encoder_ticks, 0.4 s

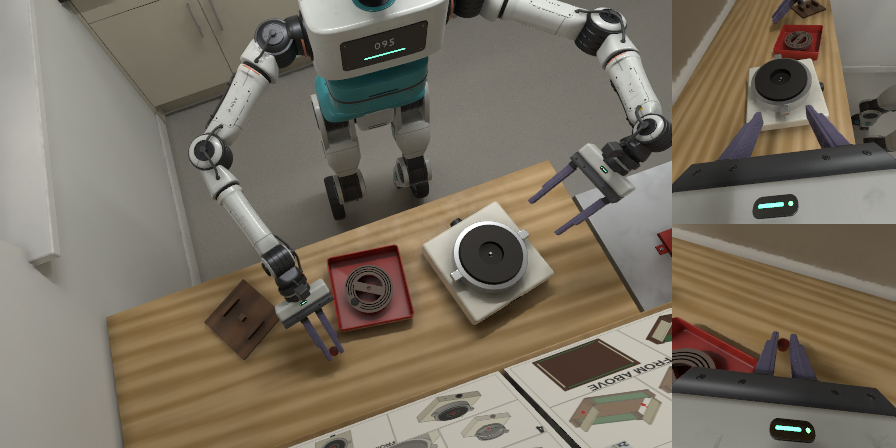R joints 73 48 -85 70 -109 25 13, 744 -298 54, 78 24 -57, 30 -95 1, 21. L joints 79 56 -70 70 -58 76 -64, 585 262 160, 20 -70 -68, -96 -28 0, 80. Torso joints 363. Base. Camera 887 -204 1181, -38 -1 -93, 24 97 -10
2878,2591,1081,2848,803,2328,2196,21,2945,2680,1256,2839,1385,2911,1321,80,363,0,0,2048

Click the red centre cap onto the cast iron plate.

2906,2576,1098,2963,785,2390,2211,0,2946,2680,1256,2839,1385,2912,1321,80,363,0,0,2048
